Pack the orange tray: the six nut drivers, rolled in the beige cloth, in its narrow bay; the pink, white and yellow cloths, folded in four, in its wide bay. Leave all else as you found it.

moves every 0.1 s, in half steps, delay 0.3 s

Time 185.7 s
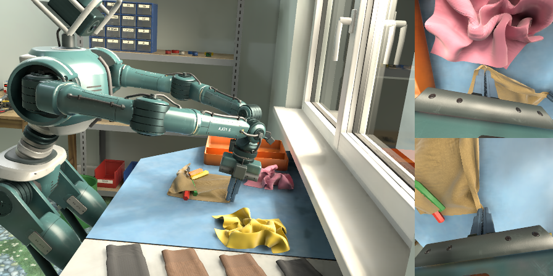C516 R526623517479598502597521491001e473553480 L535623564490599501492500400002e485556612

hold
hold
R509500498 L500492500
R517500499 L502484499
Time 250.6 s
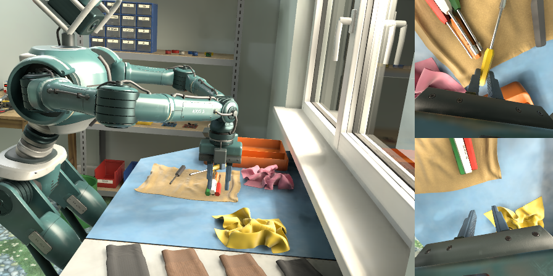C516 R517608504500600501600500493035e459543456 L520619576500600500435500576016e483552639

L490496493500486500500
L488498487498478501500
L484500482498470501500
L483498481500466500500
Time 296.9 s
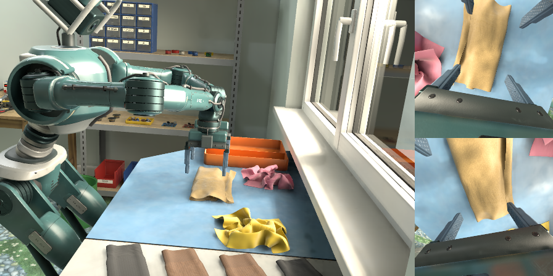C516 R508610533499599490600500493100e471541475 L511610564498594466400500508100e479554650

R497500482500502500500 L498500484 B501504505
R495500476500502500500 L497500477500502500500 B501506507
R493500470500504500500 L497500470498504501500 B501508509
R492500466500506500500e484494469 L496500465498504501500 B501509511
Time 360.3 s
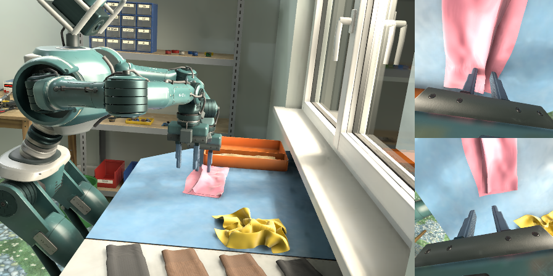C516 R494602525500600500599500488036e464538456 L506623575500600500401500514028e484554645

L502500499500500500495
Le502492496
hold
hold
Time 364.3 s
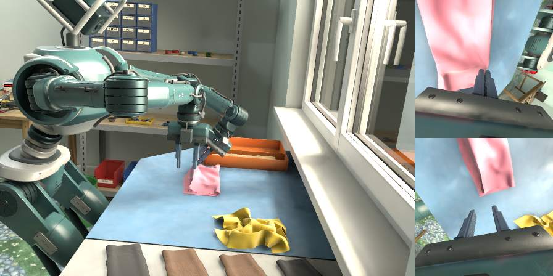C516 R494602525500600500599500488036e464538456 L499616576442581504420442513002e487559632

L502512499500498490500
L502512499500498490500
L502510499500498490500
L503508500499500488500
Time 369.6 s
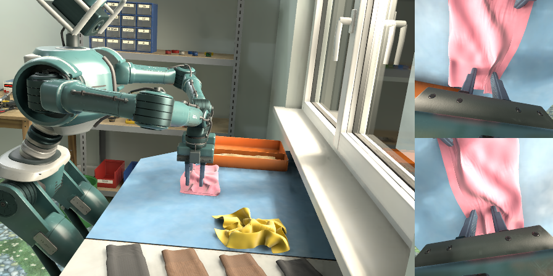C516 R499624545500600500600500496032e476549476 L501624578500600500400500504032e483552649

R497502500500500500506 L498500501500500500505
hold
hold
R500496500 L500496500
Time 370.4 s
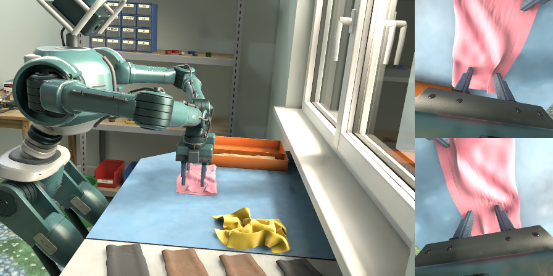C516 R499624545500600500600500496048e476549475 L501623578500600500400500504047e483552649

R498432454 L513436490
R497456467 L508458491
R499486488
hold
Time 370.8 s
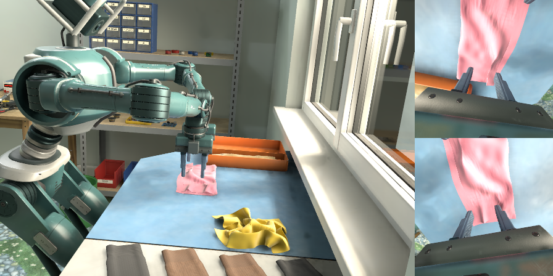C516 R498616542500600500600500496048e474542471 L501615578500600500400500504047e483547649

hold
R497494482500506500500 L501500492500486500500e502492496
R493490465500514500497 L502500486500470500500
R492488456500518500500 L501500484500466500500
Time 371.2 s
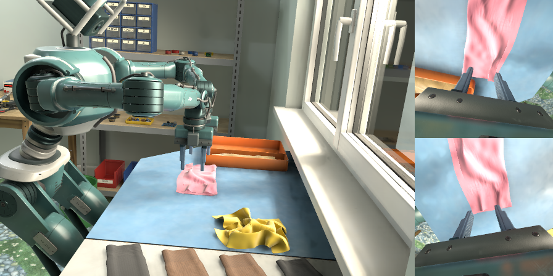C516 R498608537500600500600500496048e471540467 L502608577500600500400500504047e483545648

R493490458498518501497 L502502486500466500497
R493488458500516500500 L503502488500466500500
R493488458500516500500 L502502486500466500500
R491488459500518500500 L501500484500466500500
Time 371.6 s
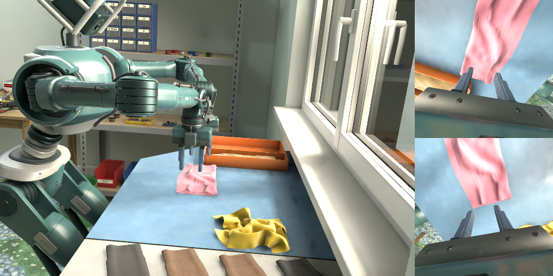C516 R497606532500600501599500489045e468539462 L503608575500600500401500490047e484544646

R491488462500516500500 L502500486500466500500
R493488460500516500497 L500500487500466500500
R491488459498516501500 L499502486500466500500e503494490
R490488460498518501500e471496472 L501502484500466500500
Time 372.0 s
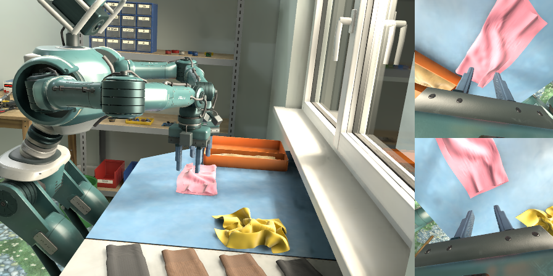C516 R495604522500600500597500476045e462538454 L503608571500600500407500464044e485545643

R489488463500516500500e471492475 L502500486500466500497
R491488462500516500500 L502500486500466500497
R491488462500516500500 L500502487500466500500
R491488464500516500500 L499502486499466498500
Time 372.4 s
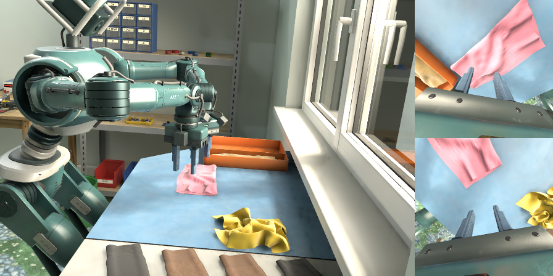C516 R493601513500600500592500462042e455538447 L503609568500600500421500438044e486544640

R489488466500516500500 L499502486499466498500
R489488466500516500500 L500502487498466501500
R489486466500516500500 L502504486500466500500
R489486468500514503500 L500510487500466500500
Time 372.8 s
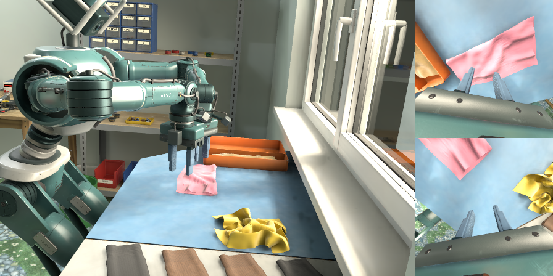C516 R491598504500600500587500451042e448537442 L503609565500600500440500420041e487544637

R485488471501514502500 L499514488500466500500
R485488471500514500500 L499518488500466500500
R484486472500514500500 L499522486500468500500
R483486475500514500500 L500524487500468500500
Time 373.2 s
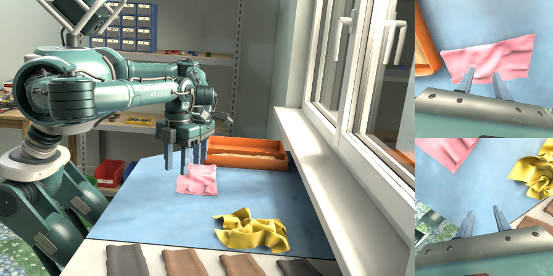C516 R488595497500600500581500441042e442537437 L503610562500600500463500407041e487545634

R484488479498512501500 L500522490500470500500e503504488
R490492487 L500514493500482500500
R496498495500502500500
R500500500
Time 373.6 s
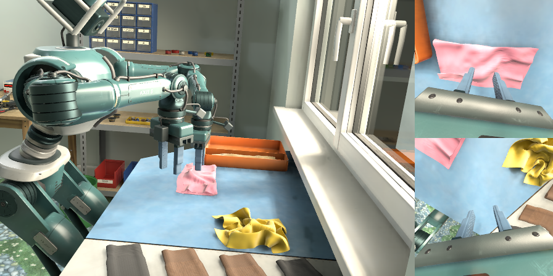C516 R484592491500600500574500432042e435538434 L503615559500600500488500401041e488548631

hold
L498502501
L498512501
L498524501
L501526502
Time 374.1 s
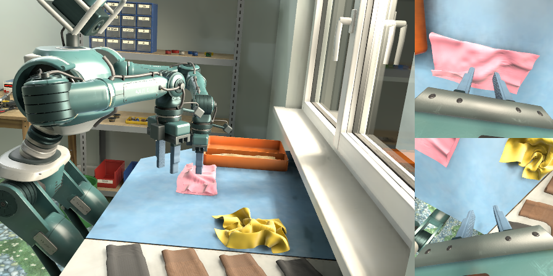C516 R483591489500600500571500430042e433538433 L503616558500600500496500400041e488548630

L500522500
L500516500
L500512500
L500508500
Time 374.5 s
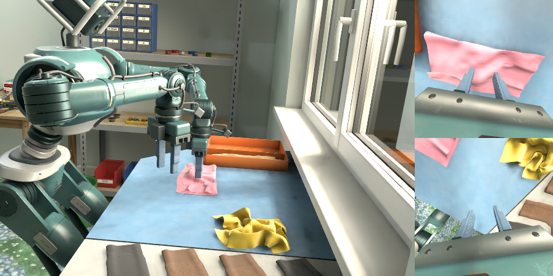C516 R483591489500600500572500430042e433538433 L503620559500600501496500400041e488550630

L500506500
hold
hold
hold
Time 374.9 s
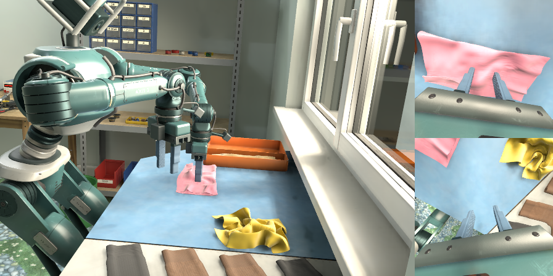C516 R483591489500600500572500430042e433538433 L503623559500600500496500400041e488552630

hold
L500502500
hold
hold
L500500500500500500495
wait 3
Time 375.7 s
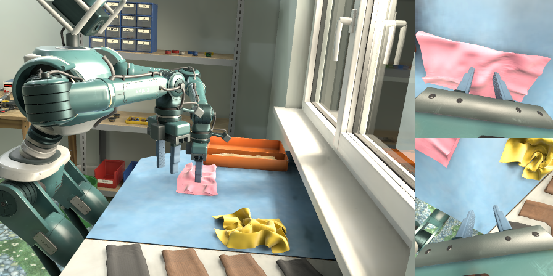C516 R483591489500600500572500430042e433538433 L503624559500600500496500400041e488552630

L500500500500500500496
hold
hold
hold
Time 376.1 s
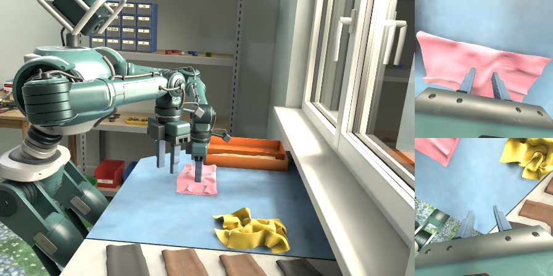C516 R483591489500600500572500430042e433538433 L503624559500600500496500400033e488552630

L501502502500500500496
hold
L500500500
hold
L500500500500500500495
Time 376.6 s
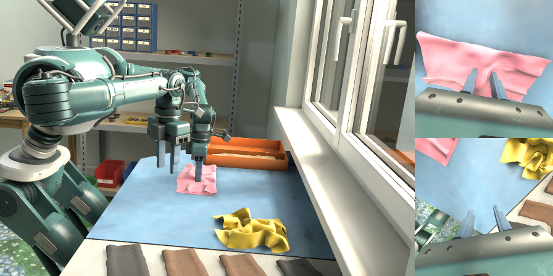C516 R483591489500600500572500430042e433538433 L503624559500600500496500400029e488552630

hold
hold
hold
L500502500500500500496
hold
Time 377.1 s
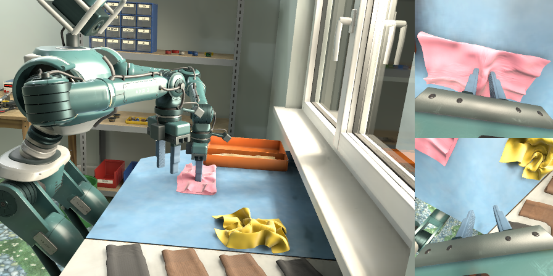C516 R483591489500600500572500430042e433538433 L503624559500600500496500400024e488552630

hold
hold
L500500500500500500495
hold
hold
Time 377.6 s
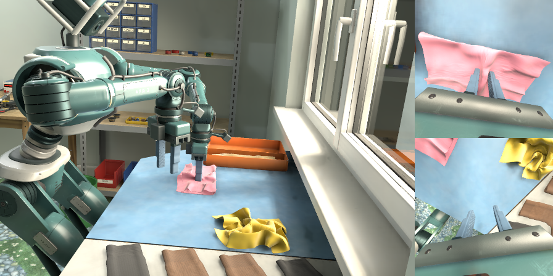C516 R483591489500600500572500430042e433538433 L503624559500600500496500400020e488552630

hold
L500500500500500500496
hold
L500500500500500500497
hold
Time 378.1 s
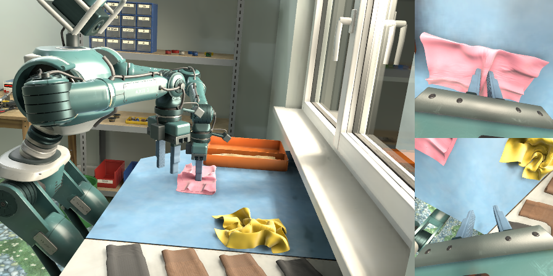C516 R483591489500600500572500430042e433538433 L503624559500600500496500400015e488552630

hold
hold
hold
hold
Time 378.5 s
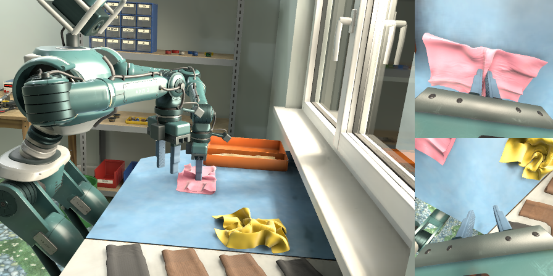C516 R483591489500600500572500430042e433538433 L503624559500600500496500400009e488552630

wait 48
L500496500
L500492500
L500486500
L500484500
L500478500
L500472500
L500466500
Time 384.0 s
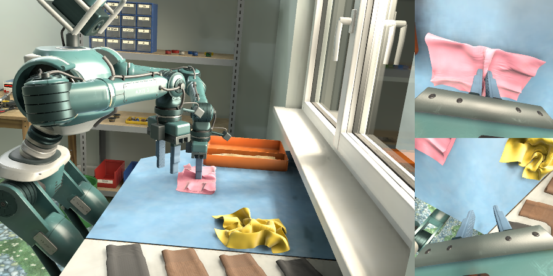C516 R483591489500600500572500430042e433538433 L503623559500600500496500400009e488551630

L498464501
L498460501
L500460500
L499474498e498478501
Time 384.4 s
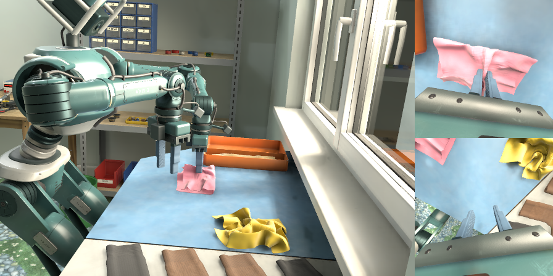C516 R483591489500600500572500430042e433538433 L503616559500600500496500400009e488549631

Re498494501 Le503488500
hold
hold
hold
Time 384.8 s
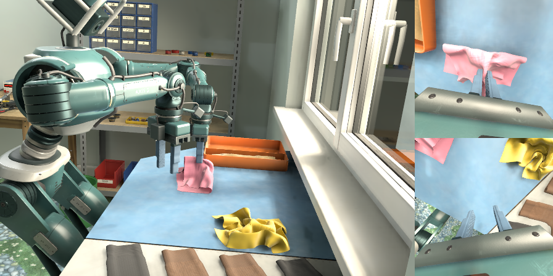C516 R483591489500600500572500430042e433538433 L503608559500600500496500400009e488544631

hold
hold
hold
L502502499
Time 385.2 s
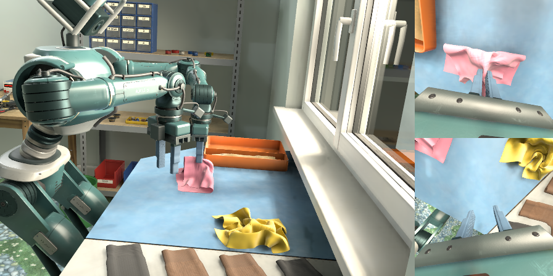C516 R483591489500600500572500430042e433537433 L503608559500600500496500400009e488544631

L503516500
L503532500
L503546500
L504552499
L504546499
L503534500
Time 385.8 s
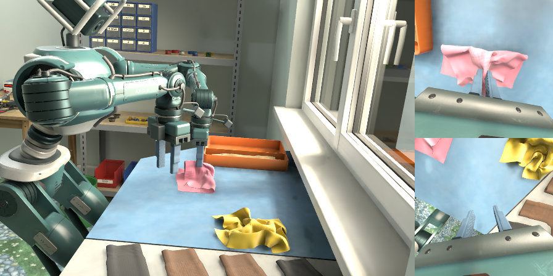C516 R483591489500600500572500430042e433537433 L503613559500600500496500400009e488546631

L503522500
L500512500499500498507
L500506500
hold
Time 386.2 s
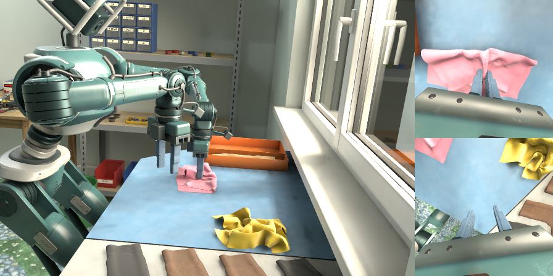C516 R483591489500600500572500430042e433537433 L504622559500600500496500400009e488552630

L500500500
L500500500500500500510
hold
hold
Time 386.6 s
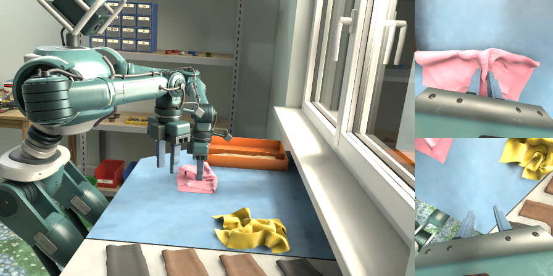C516 R483591489500600500572500430042e433537433 L504623559501600500496500400016e488553630

hold
L498500501501500502510
hold
L500500500
hold
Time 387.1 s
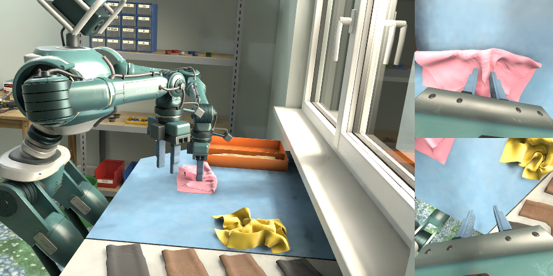C516 R483591489500600500572500430042e433537433 L504623559501600500496500400025e488553630

L500500500500500500508
hold
L500498500
L500486500
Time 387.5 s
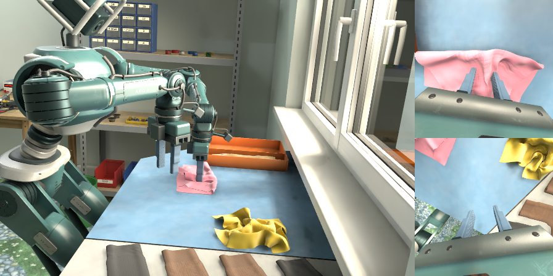C516 R483591489500600500572500430042e433537433 L504623559500600500496500400035e488553630

L500470500499502498500
L500450500499512498500e501470504
L500438503500526500500e499462506
L489432516501532502500e496462518
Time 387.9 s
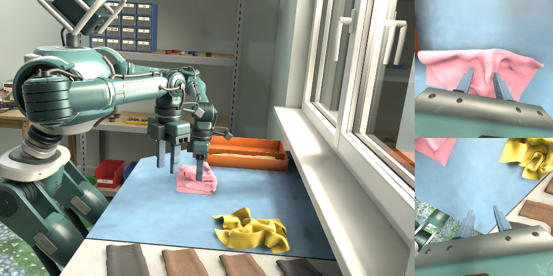C516 R483591489500600500572500430042e433537433 L504621559500600500496500400043e488552630

L482438526501530502500e493466528
L489462521500518500500
L498488507
hold
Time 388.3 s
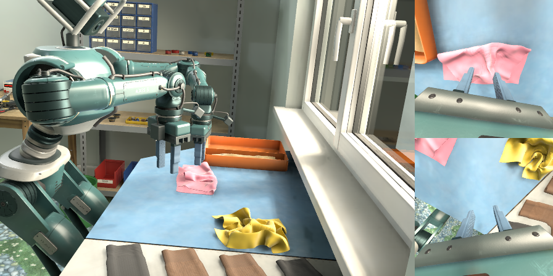C516 R483591489500600500572500430042e433537433 L503608561500600500477500403043e488545633

hold
R509510536500490500493 L495502506500510500500
R519522571500480500489 L489504516500518500497
R520526583500478500500 L489504521500524500500
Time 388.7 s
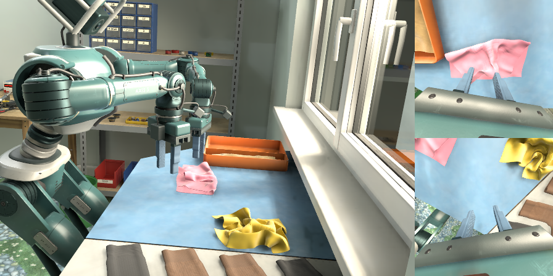C516 R483591489500600500572500430042e433537433 L502605563500600500472500404043e487542636

R518526579500478500496 L487504522500526500497
R517526575500478500500 L485504524500530500500
R519528574500480500500 L485506527500532500500
R518528569502482499500e554500552 L483506528501532502500
